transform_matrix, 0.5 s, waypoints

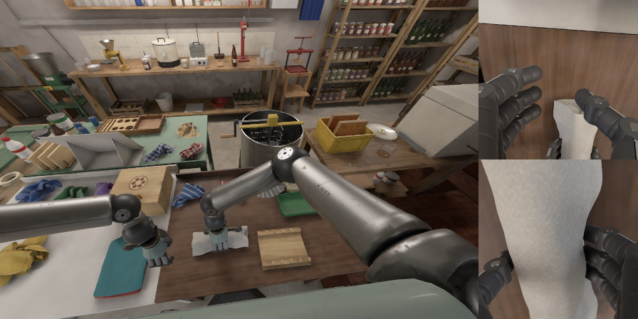R 381 50 31, 0 -2 -100, -100 -1 0, 64, tips 0 -52 145, 23 29 147, 0 30 147, -23 30 147. L 333 258 118, 0 0 -100, 100 0 0, 33, tips 0 26 145, 23 -25 147, 0 -25 147, -23 -25 147. Base. Camera 135 -6 818, 68 -8 -73, -11 -99 0
right matrix: 0.009 -1.000 0.005 0.381 -1.000 -0.009 -0.016 0.050 0.016 -0.005 -1.000 0.031; gripper: 0.064; thumb: 0.000 -0.052 0.145; index: 0.023 0.029 0.147; middle: 0.000 0.030 0.147; ring: -0.023 0.030 0.147
left matrix: -0.002 1.000 -0.001 0.333 1.000 0.002 -0.004 0.258 -0.004 -0.001 -1.000 0.118; gripper: 0.033; thumb: 0.000 0.026 0.145; index: 0.023 -0.025 0.147; middle: 0.000 -0.025 0.147; ring: -0.023 -0.025 0.147
base: 0.000 0.000 0.000

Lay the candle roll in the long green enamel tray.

right matrix: 0.009 -1.000 0.001 0.381 -1.000 -0.009 -0.013 0.050 0.013 -0.001 -1.000 0.035; gripper: 0.050; thumb: 0.000 -0.034 0.144; index: 0.023 0.020 0.145; middle: 0.000 0.020 0.145; ring: -0.023 0.021 0.145
left matrix: -0.002 1.000 0.003 0.333 1.000 0.002 -0.003 0.257 -0.003 0.003 -1.000 0.117; index: 0.023 -0.024 0.147; middle: 0.000 -0.024 0.147; ring: -0.023 -0.024 0.147
base: 0.001 0.000 0.000
